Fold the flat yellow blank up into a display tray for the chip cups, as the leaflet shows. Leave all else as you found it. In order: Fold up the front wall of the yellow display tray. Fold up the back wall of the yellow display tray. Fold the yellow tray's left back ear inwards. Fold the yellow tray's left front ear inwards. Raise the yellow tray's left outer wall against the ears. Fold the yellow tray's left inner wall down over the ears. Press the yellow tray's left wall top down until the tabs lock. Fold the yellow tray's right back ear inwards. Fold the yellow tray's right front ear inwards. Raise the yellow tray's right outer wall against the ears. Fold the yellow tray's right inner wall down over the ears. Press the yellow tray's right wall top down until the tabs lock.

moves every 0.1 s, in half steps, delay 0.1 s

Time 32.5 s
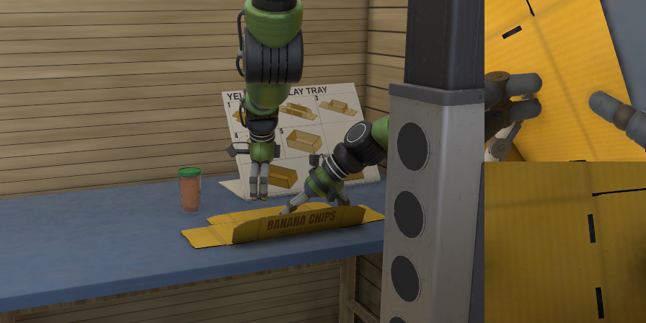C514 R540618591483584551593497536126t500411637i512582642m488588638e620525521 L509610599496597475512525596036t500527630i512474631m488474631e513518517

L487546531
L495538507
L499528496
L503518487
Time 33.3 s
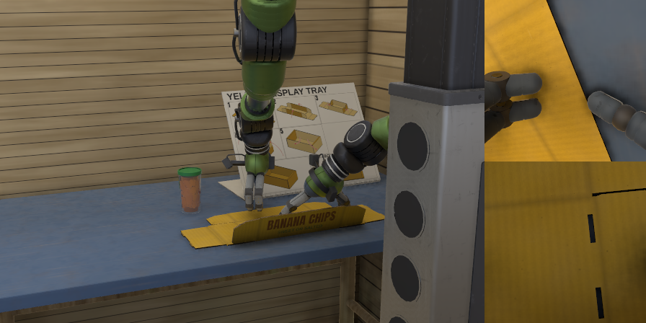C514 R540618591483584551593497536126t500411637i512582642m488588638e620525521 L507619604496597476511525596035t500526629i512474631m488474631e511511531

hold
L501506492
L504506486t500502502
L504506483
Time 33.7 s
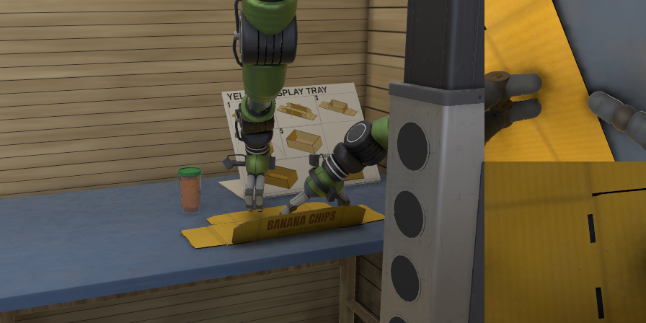C514 R540618591483584551593497536126t500411637i512582642m488588638e620525521 L507619604496597476511524596035t500526629i512474631m488474631e511512530

L504506483
hold
hold
L504510489
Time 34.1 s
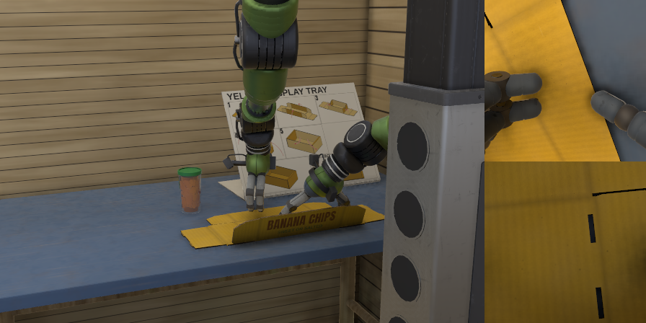C514 R539618591483585551593497536126t500411637i512582642m488588638e620525521 L507618603496597477511523597038t500530630i512474631m488474631e512514526

Lt500498500
hold
Lt500497500
L506510485
L508510481t500496500
L509508480
L508504481t500495499
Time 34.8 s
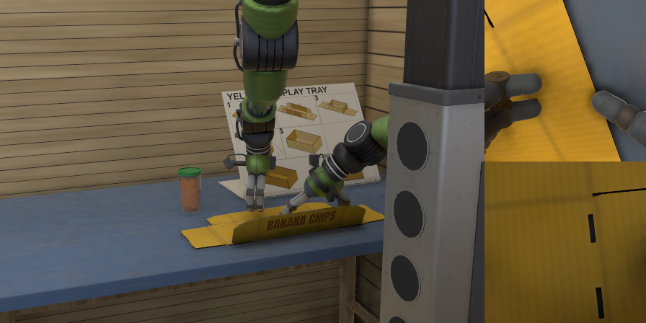C514 R539618591483585551593497536126t500411637i512582642m488588638e620525521 L507618602496597477511523597039t500530630i512474631m488474631e512514526

L507500484t500493498
L509494485
L509488485t500490497
L509484485t500489497
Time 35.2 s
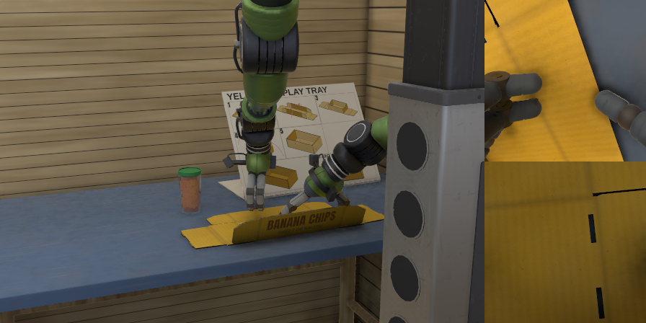C514 R539618591483585550593497536126t500411637i512582642m488588638e620525521 L507617602496597477510524597041t500532631i512474631m488474631e512516523

L509484482t500488496
L509484482t500487496
L510484481t500486495
L509484480
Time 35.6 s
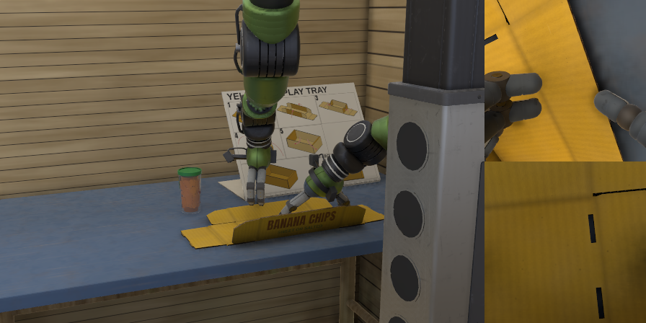C514 R539618591483585550593497536126t500411637i512582642m488588638e620525521 L508613601496597477510523597040t500531631i512474631m488474631e512517520

L509486480t500486495
L506488479t500487495
L505494481
hold
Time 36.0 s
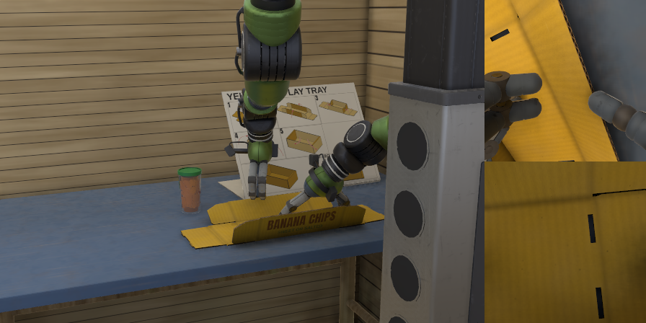C514 R540618591483585551593497536126t500411637i512582642m488588638e620525521 L509610600496597477511523597035t500526629i512474631m488474631e513518517

Lt500492497
Lt500494498
Lt500495499
Lt500496500
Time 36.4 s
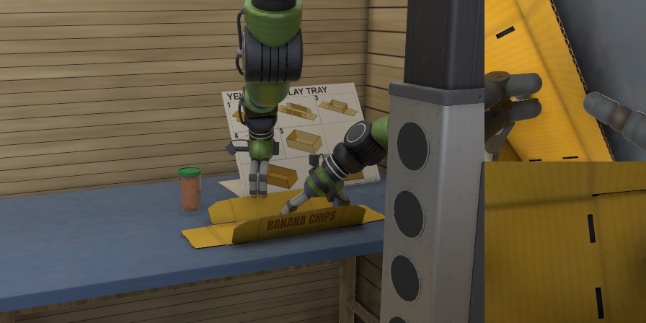C514 R540618591483585551593497536126t500411637i512582642m488587638e620525521 L509609600496597477511524597031t500523627i512474631m488474631e513519516

L500506490t500497500
R507534496 L496496498t500498500
L492488509t500498500
R508534494 L484506531t500498500
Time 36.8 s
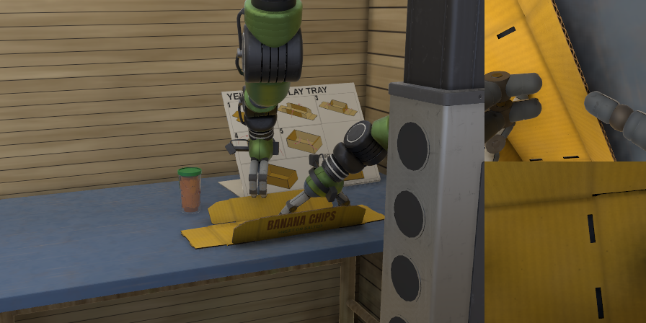C514 R540618591483585551593497536126t500411637i512582642m488588638e620525521 L509609600496597476511524596033t500524628i512474631m488474631e513519516

L480530548t500499500
L482556541t500501500
L491564520t500504501
L501552492
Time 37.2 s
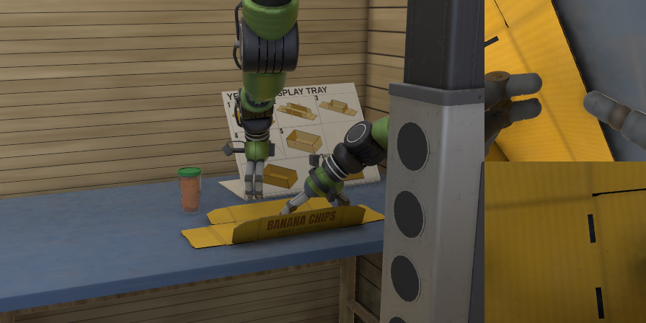C514 R540618591483584551593497536126t500411637i512582642m488588638e620525521 L507612605496597475511525596032t500523629i512474631m488474631e511514526

L508530472
L512508461
L514494460502500499500t500501500
L511480466508504491500
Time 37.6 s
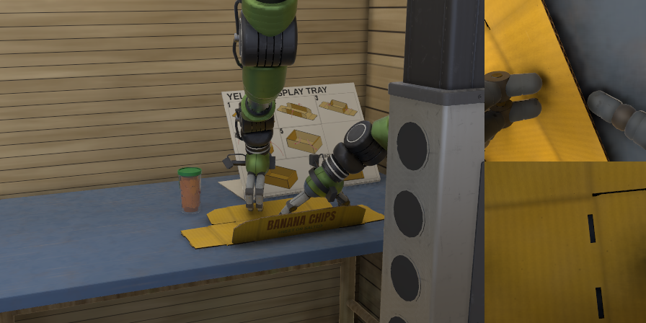C514 R540618591483584551593497536126t500411637i512582642m488588638e620525521 L507618603496597475511525596035t500526629i512474631m488474631e512513527

L505472468514508483500
L498466466519512476500
L494468458522514474500
L492474449525514474500t500497499
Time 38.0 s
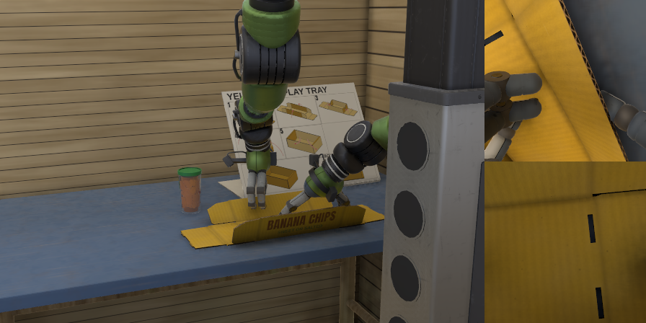C514 R540618591483584551593497536126t500411637i512582642m488588638e620525521 L509614596504598483518516597039t500530630i512474631m488474631e511521509

L491482442525514474500
R509534492 L492492437528514474500t500494498
L492502437527514476500
L491510445523512478500t500493497
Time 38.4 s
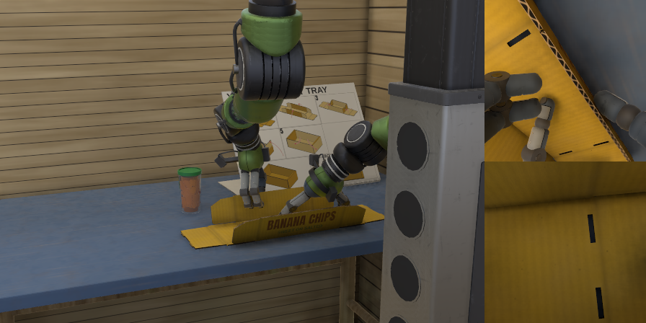C514 R540618591483584551593497536126t500411637i512582642m488588638e620525521 L508610588517598497527498596039t500531631i512474631m488474631e512524493

L492516455517508483500t500493497
L497522458511504488500
L504528458508502494500t500494498
L505526468503502497500
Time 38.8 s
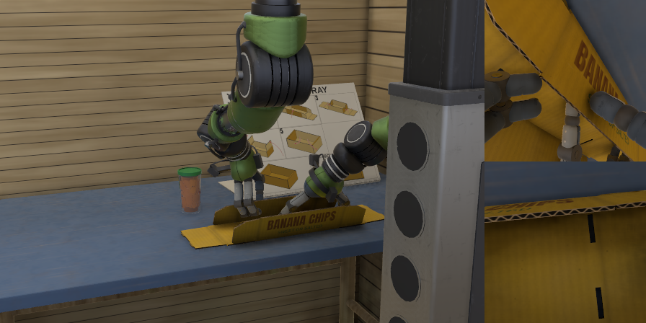C514 R540618591483584551593497536126t500411637i512582642m488588638e620525521 L508612580526596506530486594036t500528629i512474631m488474631e513525486

Lt500495499
hold
L501504494
L495472512t500494499
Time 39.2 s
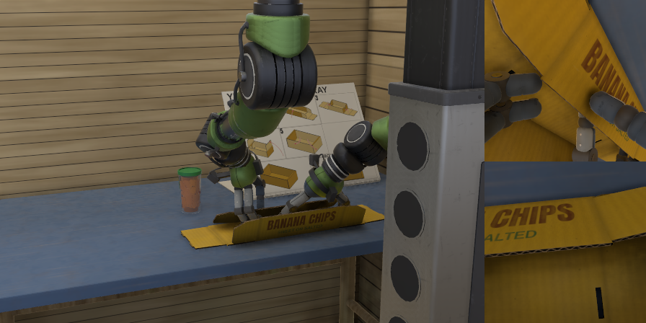C514 R540618591483584551593497536126t500411637i512582642m488588638e620525521 L508614578527596508530484594037t500528629i512474631m488474631e513525485

L487436531500504500500
L477422547511518504500
L469432551524534511500
L464456548535550518500t500500501
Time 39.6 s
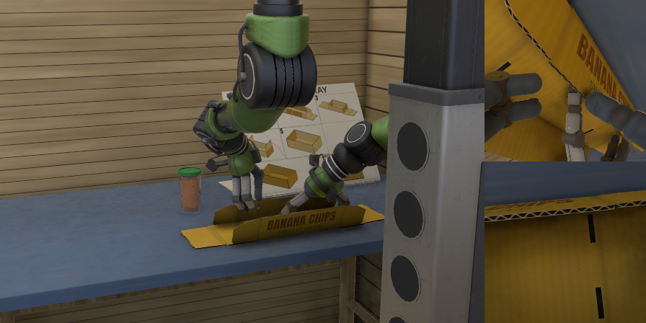C514 R540618591483584551593497536126t500411637i512582642m488588638e620525521 L506606582527596508533483593032t500523628i512474631m488474631e513525486

L460472543542558520500t500504501
L455482542548562520500
L452488542549564519500
L450490543551564521500t500502500
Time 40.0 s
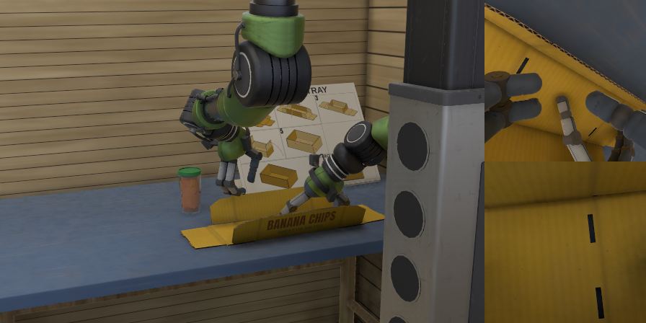C514 R540618591483584551593497536126t500411637i512582642m488588638e620525521 L499599590521595525565467569035t500526629i512474631m488474631e510524492

L453490541548560520500
L466492531533544515500
hold
L492500506505508503500
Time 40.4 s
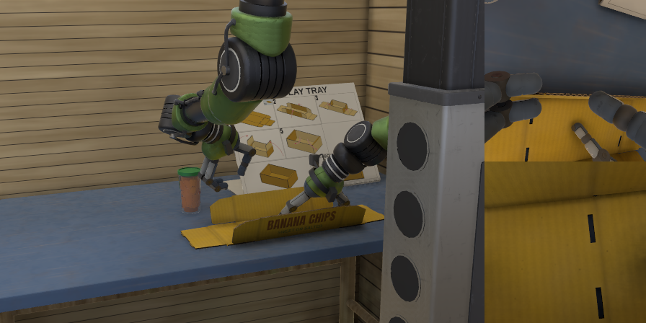C514 R540618591483584551593497536126t500411637i512582642m488588638e620525521 L493597596522589540584462538036t500527629i512474631m488474631e506523498

L498502501
hold
hold
hold
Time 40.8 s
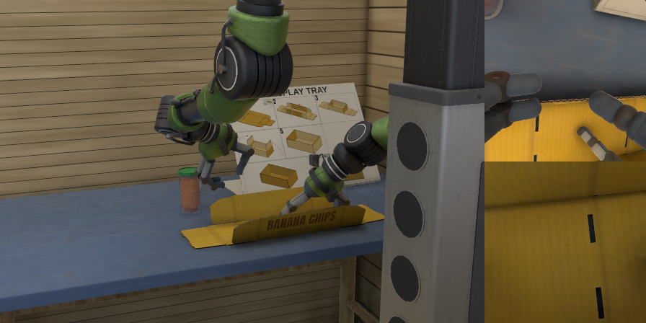C514 R540618591483584551593497536126t500411637i512582642m488588638e620525521 L492597597522588542586463534036t500527629i512474631m488474631e505523499

hold
L498504504
hold
L498504504
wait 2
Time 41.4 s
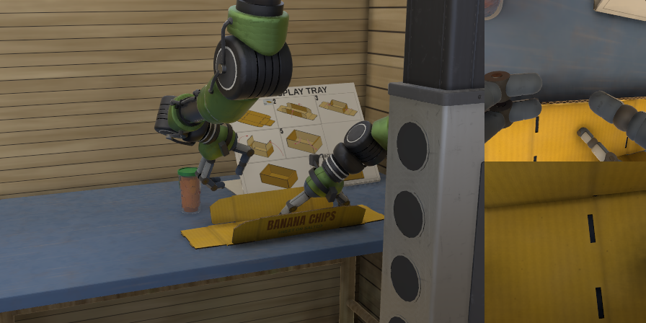C514 R540618591483584551593497536126t500411637i512582642m488588638e620525521 L492597597522588542586463534036t500527629i512474631m488474631e505523499

L488508505509498492500t500503500i500496500m500496500
L478512508519494485500t500512508i500488508m500488508
L468516511526490478500t500511511i500490510m500490510
L468518511528490477500
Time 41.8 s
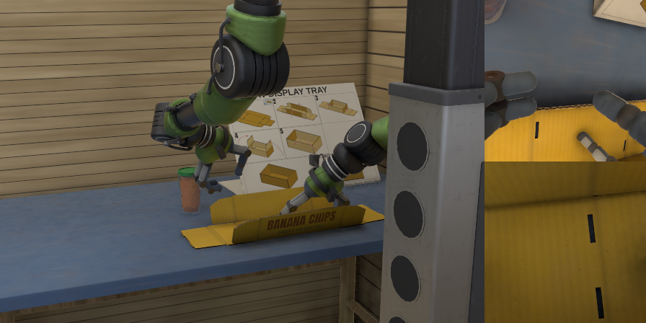C514 R540618591483584551593497536126t500411637i512582642m488588638e620525521 L489599598526583549583454533055t500537636i512464637m488465637e502522501

L483530504t500505505i500495505m500495505
L499542496508496491500i500496503m500496503
L518542478500500497500
L525530461497502497500t500501501
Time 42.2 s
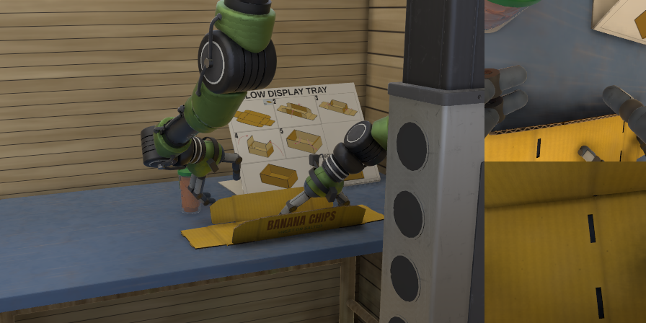C514 R539618591483584551593497536126t500411637i512582642m488588638e620525521 L488604598531577557578446531065t500542641i512459642m488459642e498521505

L531514446495504497500
L534504441493504498500
L541502443493504498500
L548504451493504498500
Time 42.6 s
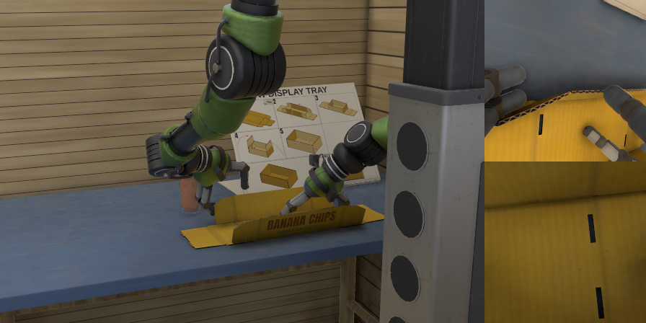C514 R539618591483584551593497536126t500411637i512582642m488588638e620525521 L494606589533578554578446531066t500542642i512459643m488459643e504523497

L556506467495504497500
L563508485
L568508507
L565506519
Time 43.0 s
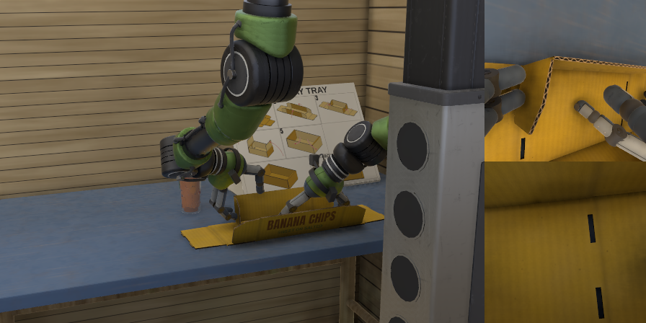C514 R539618591483584551593497536126t500411637i512582642m488588638e620525521 L502607584535579551578446531066t500542642i512459643m488458643e508524492

L548504520m500502500
L520500509m500501500
L472492484499502498500i500506500
L429482457
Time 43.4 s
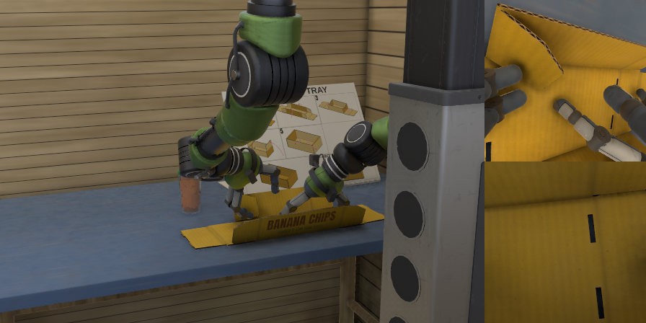C514 R540618591483584551593497536126t500411637i512582642m488588638e620525521 L509607586535579551578446531066t500542642i512458643m488459643e510524490

L404482434497502500500i500504500
L406490417496502498500i500501500
L435498396493504498500i500499500
L468504379489506496500
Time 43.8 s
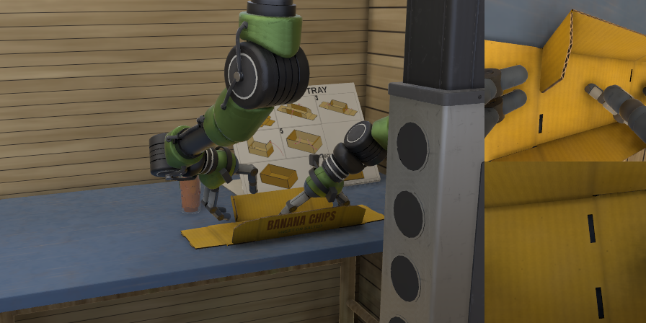C514 R540618591483584551593497536126t500411637i512582642m488588638e620525521 L494604573536579549578445531065t500542642i512460643m488459643e510525487

L504506370489508496500
L529508375489508496500
L549508390489508496500
L562510408489508496500
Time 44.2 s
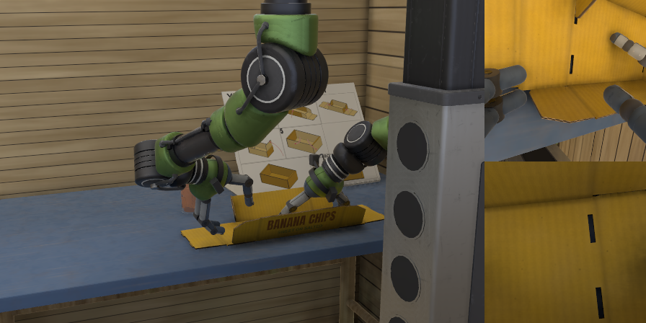C514 R539618591483584551593497536126t500411637i512582642m488588638e620525521 L497605552540581543578445531065t500542642i512460643m488459643e519525479

L566508445
L564508481
L543504521
L520502546501498502500
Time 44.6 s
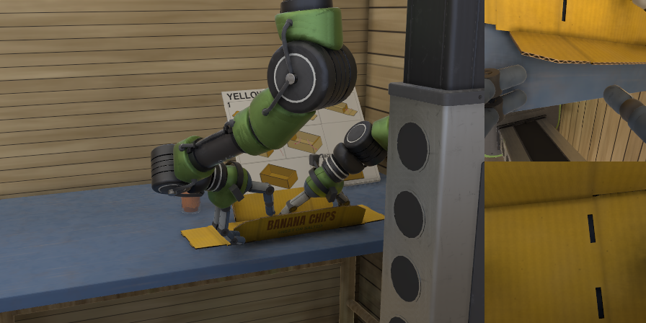C514 R540618591483584551593497536126t500411637i512582642m488588638e620525521 L506606545542582540578446531065t500542642i512460643m488459643e526524474

L498500564504496502500
L487500570506496501500
L490502573506496501500
L498504574506496501500
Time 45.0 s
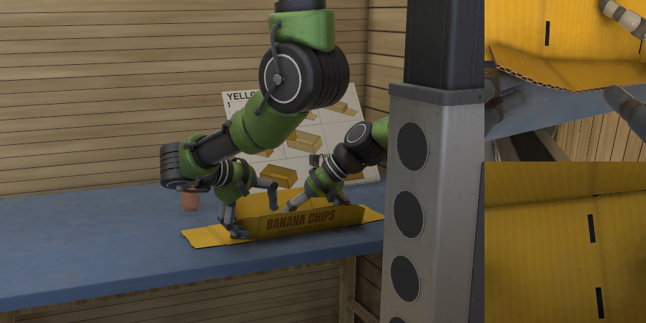C514 R540618591483584551593497536126t500411637i512582642m488588638e620525521 L507606556540581542578446531066t500542642i512459643m488459643e521524475

L516506567
L533506559504498502500
L547506544
L554504531
